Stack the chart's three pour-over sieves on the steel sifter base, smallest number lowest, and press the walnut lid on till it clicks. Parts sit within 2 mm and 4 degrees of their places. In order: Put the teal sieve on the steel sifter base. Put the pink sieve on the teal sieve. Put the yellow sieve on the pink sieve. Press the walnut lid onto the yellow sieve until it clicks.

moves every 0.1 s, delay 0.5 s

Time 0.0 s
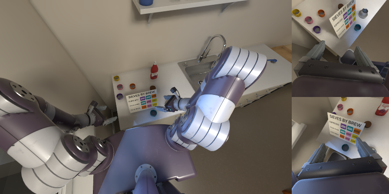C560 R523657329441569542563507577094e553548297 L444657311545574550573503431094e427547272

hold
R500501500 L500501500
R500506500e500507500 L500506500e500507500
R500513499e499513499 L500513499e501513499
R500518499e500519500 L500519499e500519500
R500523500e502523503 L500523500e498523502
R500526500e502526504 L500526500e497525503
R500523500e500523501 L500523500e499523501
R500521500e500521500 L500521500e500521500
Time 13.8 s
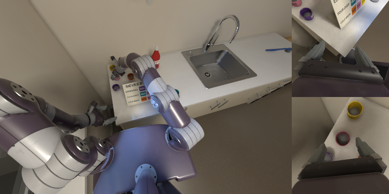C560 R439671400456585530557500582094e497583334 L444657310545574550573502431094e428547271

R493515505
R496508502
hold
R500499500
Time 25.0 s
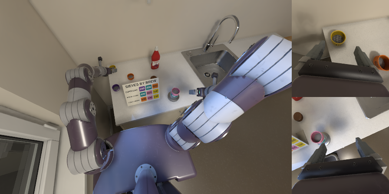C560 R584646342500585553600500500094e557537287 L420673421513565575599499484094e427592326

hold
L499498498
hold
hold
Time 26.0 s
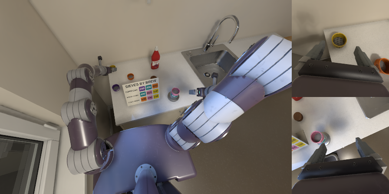C560 R584646342500585553600500500094e557537287 L419673422512565575599500484094e427592326

L501507510
L501503505
hold
hold
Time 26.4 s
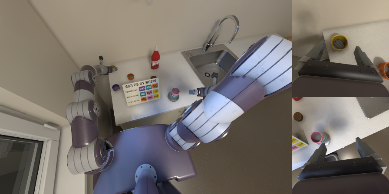C560 R584646342500585553600500500094e557537287 L419678428512565575599500484094e427603329

hold
L499499498501500500461
hold
hold
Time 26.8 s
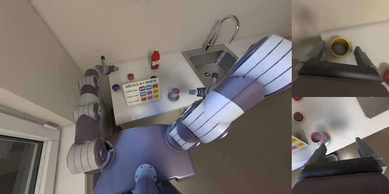C560 R584646342500585553600500500094e557537287 L420681432512565575599500484094e428610330

hold
L500499499500500500493
hold
L500499498500500500504
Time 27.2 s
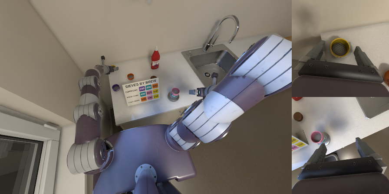C560 R584646342500585553600500500094e557537287 L420681432512565575599500484067e428610330

hold
hold
hold
hold
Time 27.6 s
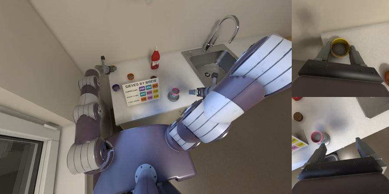C560 R584646342500585553600500500094e557537287 L420681432512565575599500484059e428610330

hold
hold
L500499498
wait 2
L502486496
L507474494500501500500
L521469487500504500500
L535470479500507500500
L542471474499509500500
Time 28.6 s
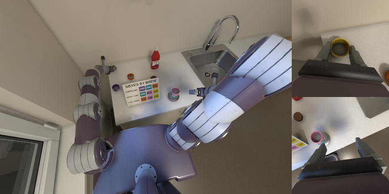C560 R584646342500585553600500500094e557537287 L420681432512565575599500485059e428609330

L544472473499509500500
L544472474499509500500
L544472474499510500500
L544473474499510499500
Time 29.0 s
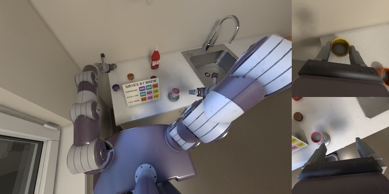C560 R584646342500585553600500500094e557537287 L426671429514564575598500481059e431593328

L543473474500509499500
L543472474500509500500
L544472475499509500500
L544473475499509499500
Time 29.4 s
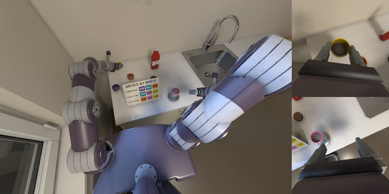C560 R584646342500585553600500500094e557537287 L445659419524565573595501468059e439575322

L543473474500510499500
L542472474500510500500
L542472474500509500500
L543472474500509499500
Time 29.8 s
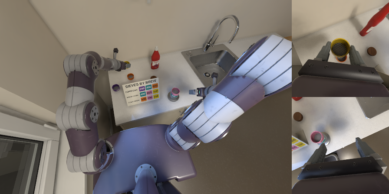C560 R584646342500585553600500500094e557537287 L463647408533565569590501456059e447563315

L544473474499509499500
L545477473499510500500
L546482472500511500500
L547491471500511499500
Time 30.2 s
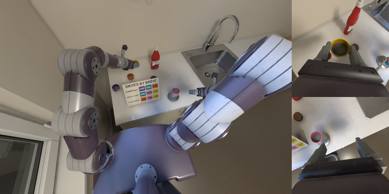C560 R584646342500585553600500500094e557537287 L482635398542565564583501445059e453553306

L547501471500512499500
L545513472500512500500
L541524474500511500500
L535534477500511499500
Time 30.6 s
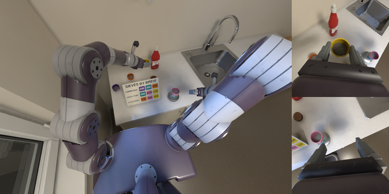C560 R584646342500585553600500500094e557537287 L502625387550565557575500434059e459547298

L530539480500510499500
Re500501500 L528542482500509499500e520524515
L525542483500508500500
L520533487501507500500
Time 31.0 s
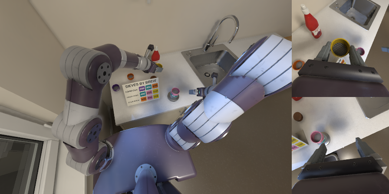C560 R584646342500585553600500500094e556537288 L522628375559565548563500422059e467549297

L513523490501505500500
L506511494
L501503497
hold
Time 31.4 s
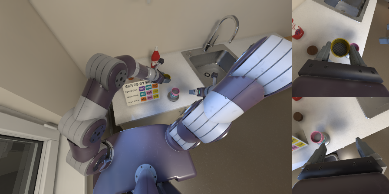C560 R584646342500585553600500500094e556537287 L536646367566565538551500414059e476560303

hold
hold
hold
L499499500
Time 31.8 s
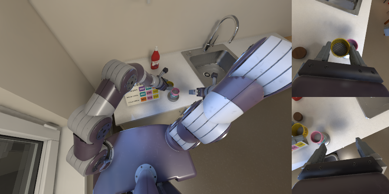C560 R583646342500585553600500500094e556537287 L541655364568565535545501411059e478565305

hold
hold
hold
L508499493
L518499487
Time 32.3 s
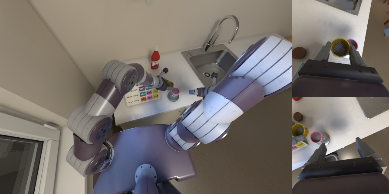C560 R584646342500585553600500500094e556537287 L541655364568565535545500411059e478565305

L524498483
L524499483500500499500
L516503488
L507507494
L502507497
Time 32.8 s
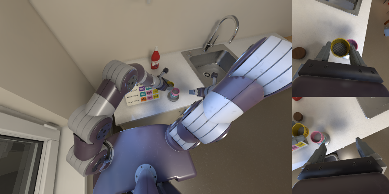C560 R584646342500585553600500500094e556537287 L543655362567565535546500411059e481565303

L499507499
L499506499
L499505499
L499504499
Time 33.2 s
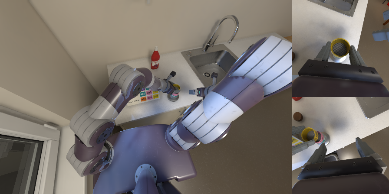C560 R583646342500585553600500500094e556537287 L552656357568565535546500411059e485567301

hold
L498503498
hold
L497501498
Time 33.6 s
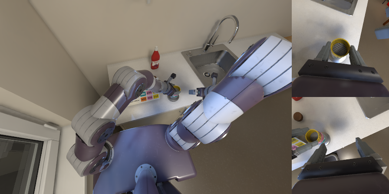C560 R584646342500585553600500500094e556537287 L553659357568564535546500411059e486569302

L496493497
L493485496
L482485491
L472491485
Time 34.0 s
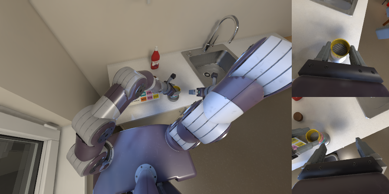C560 R584646342500585553600500500094e556537287 L553659357568564535546500411059e486569302

L473497485
L480500489
L490500494
L496500498
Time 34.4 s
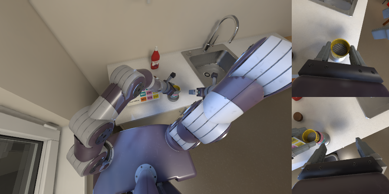C560 R583647342500585553600500500094e556537287 L549655355568564535546500411059e482564300

hold
hold
L509499504
L520499509
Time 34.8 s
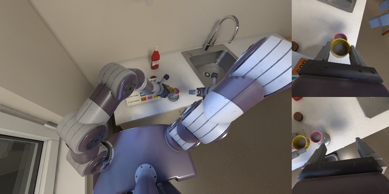C560 R584646342500585553600500500094e556537287 L541655351568564535546500411059e478561298

L526500511
L526500511
L517503508
L507506503
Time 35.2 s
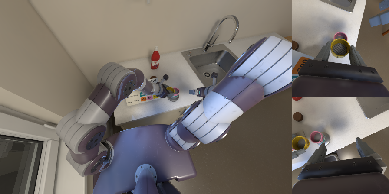C560 R584646342500585553600500500094e556537287 L542655352568564535546500411059e479561298

L502507501
L500507499
L499506499
L499506499
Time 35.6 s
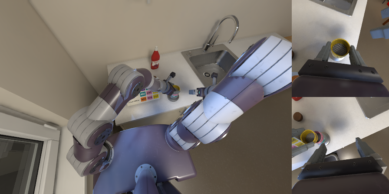C560 R583647342500585553600500500094e556537287 L552656356568565535546500411059e484566300

hold
hold
L497494497
L494485496
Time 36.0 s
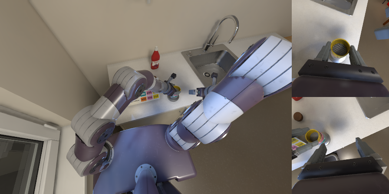C560 R584646342500585553600500500094e556537287 L553659357568564535546500411059e486569302

L483484491
L471492485
L472497485
L479500489
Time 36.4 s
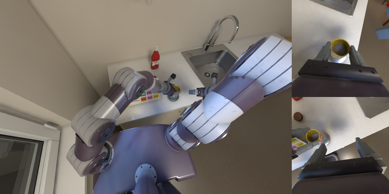C560 R584647342500585553600500500094e556537287 L552659357568564535546500411059e485568301

L489500494
hold
hold
hold
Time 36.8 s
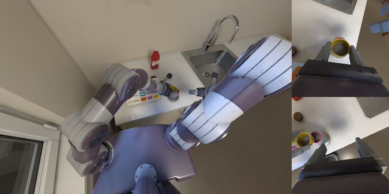C560 R583646342500585553600500500094e556537287 L543655352568564535546500411059e480562298

L509499504501499498500
Re500501500 L520500509502498495500e513510506
L525500512503497494500e516514506
L525501512503497494500e514516504
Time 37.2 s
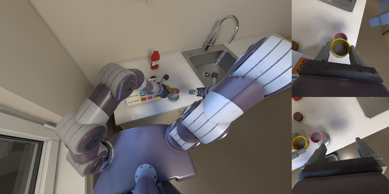C560 R584647342500585553600500500094e556537287 L541655351568565535546500411059e478561297

L517504507503498495500e511515503
L507506502e507511503
R498499498500500500500 L500505500
L499501500
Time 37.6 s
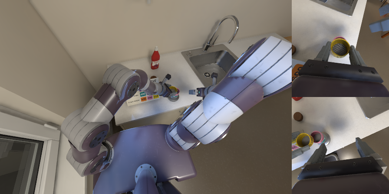C560 R584646342500585553600500500094e556537287 L548655355570560538548499412059e482565299

hold
hold
L500501499
L500503500
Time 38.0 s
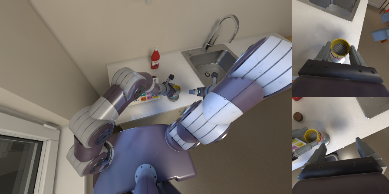C560 R583646342500585553600500500094e555537287 L553657357572556541550500413059e485569301

L499505500
L499505499
L499503499500499500500
hold
hold
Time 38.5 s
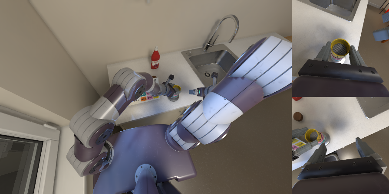C560 R583646342500585553600500500094e555537287 L553658357572556541550500413059e486570301

L499500499500500500535
hold
hold
hold
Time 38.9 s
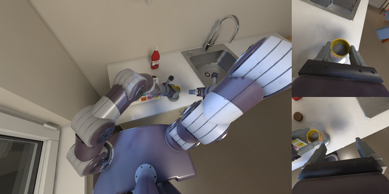C560 R583646342500585553600500500094e556537287 L553660357572556541550500414059e486571302

hold
hold
R492501509500496500500 L488494492
R483503520500491500500 L476490485500499500500
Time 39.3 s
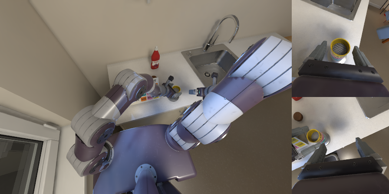C560 R583646342500585553600500500094e556537287 L553660357572556541550499414094e486571302

R476503528500487500500 L466486480500497500500
R472504532500484500500 L460484476500497500500
R471505535500483500500 L457482474500497500500
R471505535500483499500 L457483474499497500500
R470505534500483499500 L457483473499497501500
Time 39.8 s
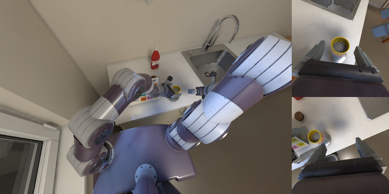C560 R580647346497585553600500506094e556538290 L548658354572556542551500414094e483567300

R469506532500483500500 L459483474500497501500
R469507531500483500500 L466487479500498500500
R468509530500483500500 L476491485499499500500
R467511529501483500500 L487495491499499500500
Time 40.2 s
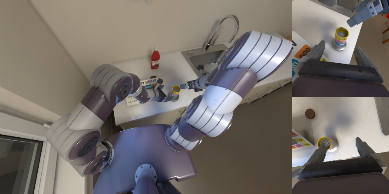C560 R569650362485586549595499531094e557541301 L530650343570556546555499417094e473556291

R467511528501483500500
R467512526500483500500
R467513525500483500500
R465514524500483500500
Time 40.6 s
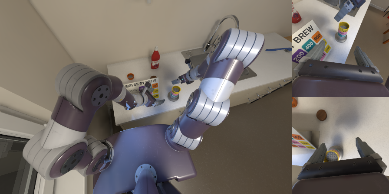C560 R556654376473586542584500554094e556546314 L516644334568556548558499419094e464548283

R465515522500483500500
R464516521501483500500
R465516519501484500500
R471513515500487500500
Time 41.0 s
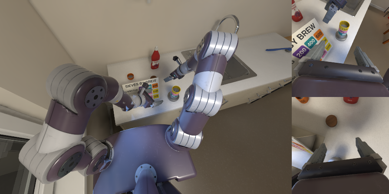C560 R541660388463587533567500574094e552555326 L515644334567556548559499419094e463548282

R479510510500491500500
R489504505501495500500
R496500500
hold
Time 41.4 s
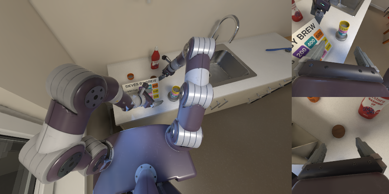C560 R526668397456587522546500589094e546566337 L515644333567556548558499419094e463548282

hold
R495507501
R491516503
R489520503
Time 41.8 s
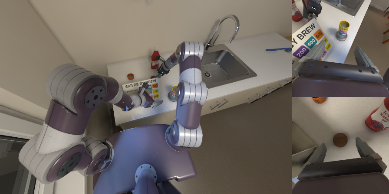C560 R521671400455587518538500593094e543570340 L515644333568556548558499419094e463548282

R488519502
R490515501
R493510501
R496505500
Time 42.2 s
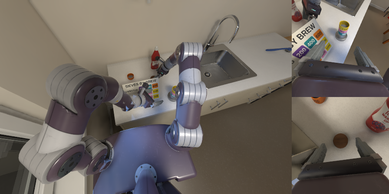C560 R519675401455587518538500593094e542573342 L515644333568556548558499419094e463548282

hold
hold
hold
hold
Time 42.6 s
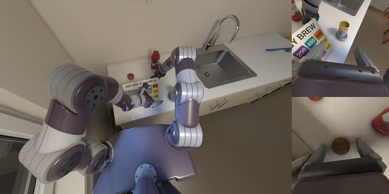C560 R515682402455587518538500593094e540579344 L515644333568556548558499419094e463548282

R499499499500500501460
R499499499500500501460
R500499499500500500460
R500499499500500500460
R499498499500500500490
R499498499500500500490
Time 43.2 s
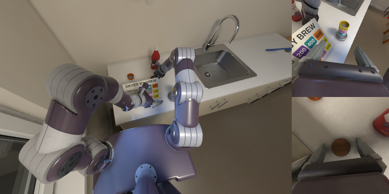C560 R515682402455587519538500593094e540580345 L515644333568556548558499419094e463548282

R499499499500500500490
hold
hold
hold
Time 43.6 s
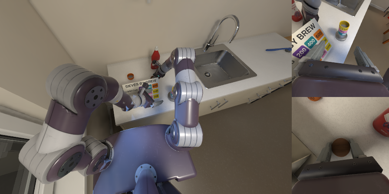C560 R515682402454587518538501593058e540580345 L515644333568556548558499419094e463548282

hold
hold
hold
R499498498
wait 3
R500487499501502500500
R500473499501504500500
R500460499500506500500
R500452499499508500500
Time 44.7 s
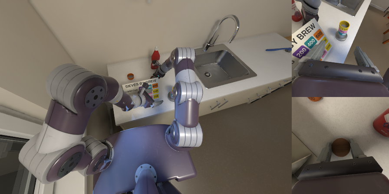C560 R515682402454587518538501593058e540580344 L515644333568556548558499419094e463548282

R499449499499509499500
R499448499500509500500
R500448499500509500500
R501448498499509500500
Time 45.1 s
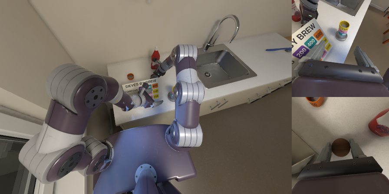C560 R515672402455587522543500590058e540571340 L515644333568556548558499419094e463548282

R504449494499509500500
R507452488500509500500
R512456479500509500500
R516462470499509500500
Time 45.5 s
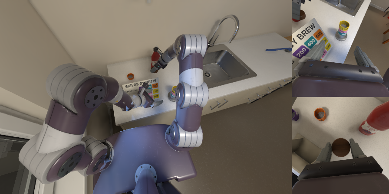C560 R515650403459587528556500583058e539557331 L515644333568556548558499419094e463548282

R520475464499510500500
R523488460499510499500
R524505460499510499500
R523519461499510500500
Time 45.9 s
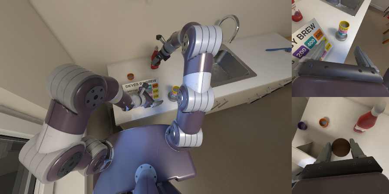C560 R518629398463587534567500574058e539544317 L515644333568556548558499419094e463548282

R521526463499509500500
R521530464499509499500
R521531464499509499500
R521531463499509500500e506502493
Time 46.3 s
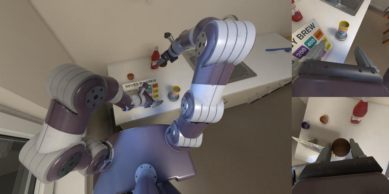C560 R528624382468587539577500563058e541535301 L515644334568556548558499419094e463548282

R521530464500509499500e506503496
R520529466500509499500
R516524472499507499500
R511516480499505499500
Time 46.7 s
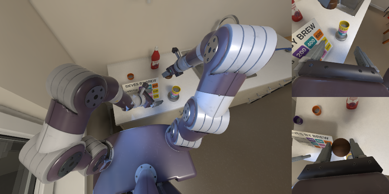C560 R537636366474587543585500552058e543535294 L515644334568556548558499419094e463548282

R505508489
R501503496
hold
hold
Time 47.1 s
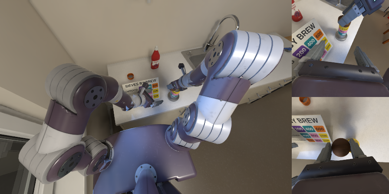C560 R545647352479587546591500541058e545537292 L515644334568556548558499419094e463547282

hold
hold
R507499509
R514499519
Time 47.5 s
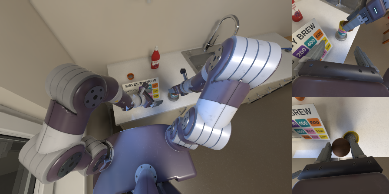C560 R547650350481587545592500539058e546538291 L515644334568556548558499419094e463547282

R515501522
R513503519
R507505510
R501507502
R499508499
